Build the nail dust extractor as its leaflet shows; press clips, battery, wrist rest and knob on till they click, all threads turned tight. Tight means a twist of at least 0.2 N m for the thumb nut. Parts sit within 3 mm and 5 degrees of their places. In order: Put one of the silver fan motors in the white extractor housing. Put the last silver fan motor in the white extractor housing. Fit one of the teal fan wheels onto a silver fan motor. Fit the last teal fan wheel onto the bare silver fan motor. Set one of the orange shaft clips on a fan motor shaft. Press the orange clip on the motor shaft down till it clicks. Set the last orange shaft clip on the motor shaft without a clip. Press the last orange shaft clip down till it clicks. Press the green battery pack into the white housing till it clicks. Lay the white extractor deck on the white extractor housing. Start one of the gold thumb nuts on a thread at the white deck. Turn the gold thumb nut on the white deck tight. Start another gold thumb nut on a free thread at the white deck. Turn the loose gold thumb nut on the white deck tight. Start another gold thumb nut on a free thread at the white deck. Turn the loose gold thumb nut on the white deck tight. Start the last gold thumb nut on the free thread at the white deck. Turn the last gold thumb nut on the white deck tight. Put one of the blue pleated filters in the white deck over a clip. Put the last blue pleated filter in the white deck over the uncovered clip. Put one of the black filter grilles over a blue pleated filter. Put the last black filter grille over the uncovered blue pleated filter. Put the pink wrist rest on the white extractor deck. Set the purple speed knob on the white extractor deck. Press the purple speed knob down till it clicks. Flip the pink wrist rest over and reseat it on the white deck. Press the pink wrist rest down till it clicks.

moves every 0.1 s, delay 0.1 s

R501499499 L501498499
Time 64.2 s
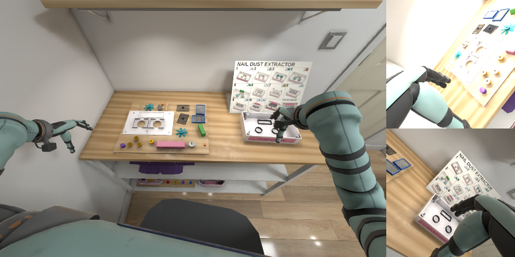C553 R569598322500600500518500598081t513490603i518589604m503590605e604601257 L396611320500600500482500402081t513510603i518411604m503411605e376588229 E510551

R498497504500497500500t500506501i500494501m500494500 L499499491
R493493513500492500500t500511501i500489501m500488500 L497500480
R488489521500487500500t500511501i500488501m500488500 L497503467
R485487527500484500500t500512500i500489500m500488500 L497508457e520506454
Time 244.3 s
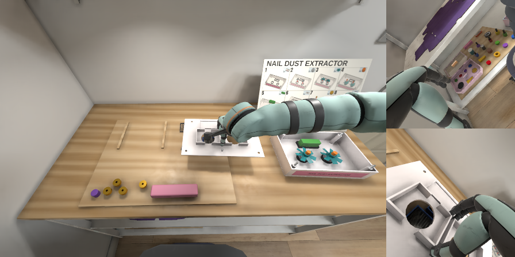C549 R527602329500600502502498600055t513506605i517574605m503574605e599541289 L416710222500600500500500400081t513510603i518411604m503411605e412600168 E500538

R551492496499501500500
R551492494
R551492493
R550492493
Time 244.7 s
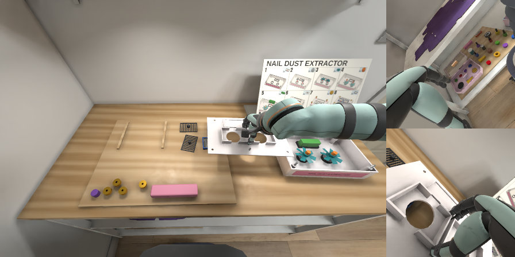C549 R550599328500600501502499600055t513506605i517574605m503574605e616538273 L416710222500600500500500400081t513510603i518411604m503411605e412600168 E500538

R550492492499501499500
R550492492
R549493492499501500500
R547494492
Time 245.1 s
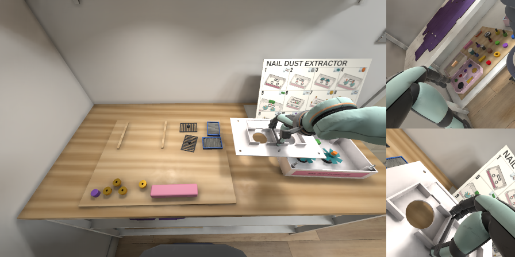C549 R572597325500600501503499600055t513506605i517574605m503574605e626533254 L416710222500600500500500400081t513510603i518411604m503411605e412600168 E500538

R541495493
R532498495
R523502496
R513502497
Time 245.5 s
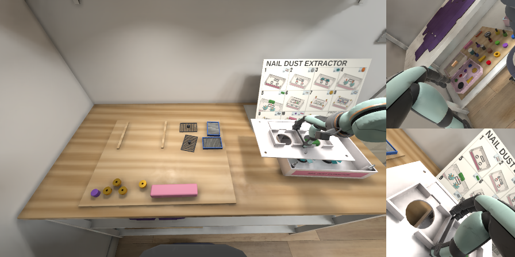C549 R590596322500600500504500600055t512506605i517574605m503574605e629529240 L416710222500600500500500400081t513510603i518411604m503411605e412600168 E500538

R505500499
hold
hold
hold
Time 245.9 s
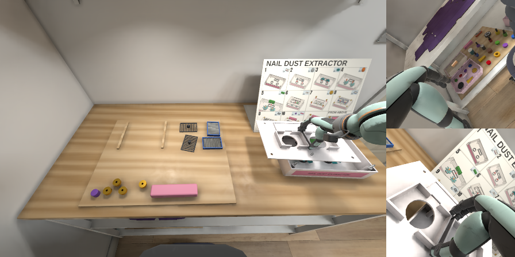C549 R594597322500600500504500600055t513506605i517574605m503574605e630529238 L416710222500600500500500400081t513510603i518411604m503411605e412600168 E500538

hold
hold
R498497498
R497497498
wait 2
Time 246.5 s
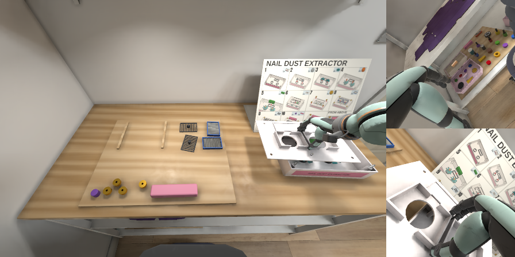C549 R594597321500600500504500600055t513506605i517574605m503574605e629529238 L416710222500600500500500400081t513510603i518411604m503411605e412600168 E500538

hold
R509498498
R520499496
R528501495500499501500
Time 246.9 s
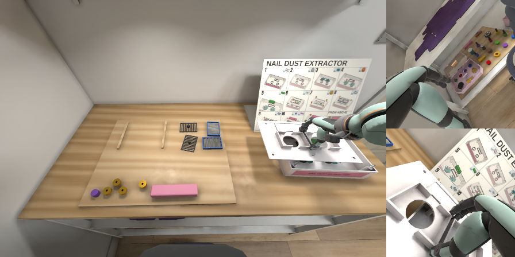C549 R596597321500600500504500600055t513506605i517574605m503574605e630529237 L416710222500600500500500400081t513510603i518411604m503411605e412600168 E500538

R533502494
R534502494501499500500
R530502495
R522503496
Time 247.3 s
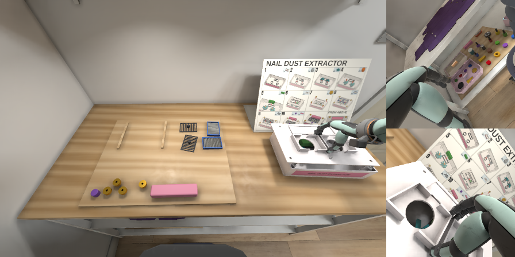C549 R610599319499600500502500600055t513506605i517574605m503574605e630527231 L416710222500600500500500400081t513510603i518411604m503411605e412600168 E500538

R514503497
R507501498
hold
hold
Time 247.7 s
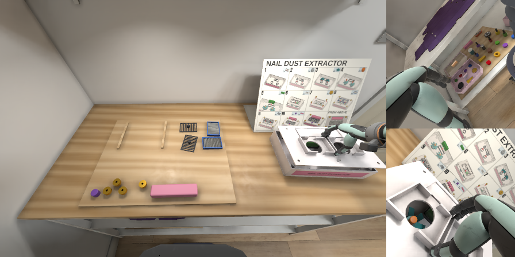C549 R616601318499600500502500600055t513506605i517574605m503574605e630526230 L416710222500600500500500400081t513510603i518411604m503411605e412600168 E500538

hold
R499498499
R499500499501500501500
R498502499
R498502499
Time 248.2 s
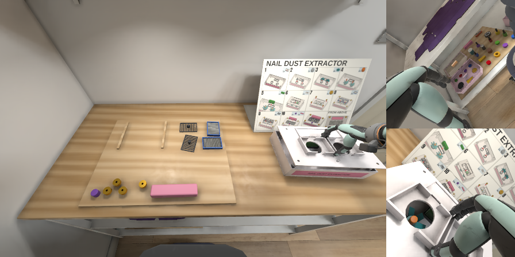C549 R616602318498600501502499600055t513506605i517574605m503574605e630526230 L416710222500600500500500400081t513510603i518411604m503411605e412600168 E500538

R499502499
R500502499
R499503499t504540490m501485498
R499503499
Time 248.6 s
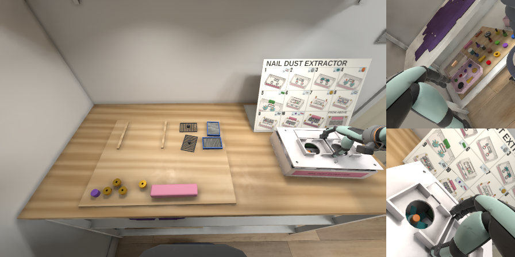C549 R616604318498600501502499600055t512506605i517574605m503574605e630527230 L416710222500600500500500400081t513510603i518411604m503411605e412600168 E500538

R499502499
R499502499500499500500
R499503499
R499503499
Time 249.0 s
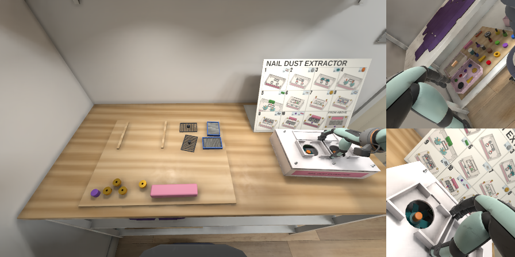C549 R616606318498600500501500600055t513506605i517574605m504574605e630528231 L416710222500600500500500400081t513510603i518411604m503411605e412600168 E500538

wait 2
R499498499
hold
Rt502531494i499479497m501489498
Rt501511500i500493500m500496500
Rt500499500i500501500m500501500
Rt500499500i500501500m500501500
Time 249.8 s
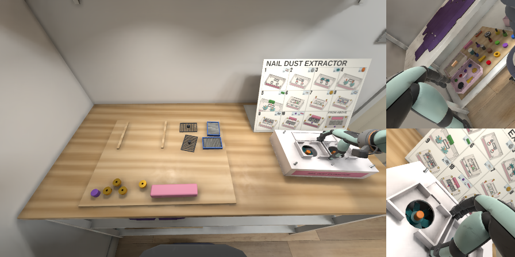C549 R616608318498600500501500600057t513504605i517574605m504574605e630528232 L416710222500600500500500400081t513510603i518411604m503411605e412600168 E500538

Rt500499500i500502500m500502500
Rt500499500i500502500m500502500
Rt500495499i500505500m500506500
Rt500490499i500509500m500509500
Rt500493500i500507500m500506500
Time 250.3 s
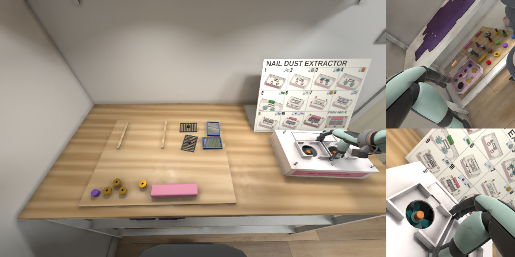C549 R616608318498600501501500600064t513501604i517578605m503578605e630528232 L416710222500600500500500400081t513510603i518411604m503411605e412600168 E500538

Rt500497500i500502500m500502500
Rt500501500i500497500
Rm500499500
R499497499t500501500
R499494499
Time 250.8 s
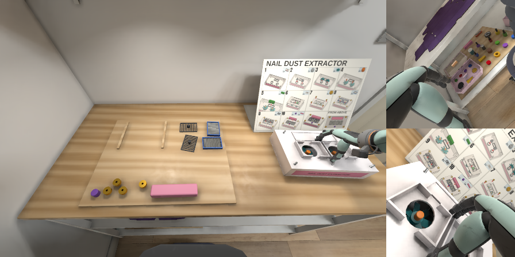C549 R616607318498600500501500600074t513496604i517582605m503583605e630528232 L416710222500600500500500400081t513510603i518411604m503411605e412600168 E500538

R499492499
R499490500
R499488500
R499487499
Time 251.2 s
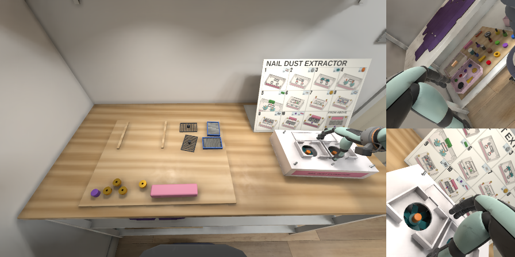C549 R616604318498600501501500600073t513496604i517582605m503583605e630527231 L416710222500600500500500400081t513510603i518411604m503411605e412600168 E500538

R499486499
R500484499
R500484499
R499489499
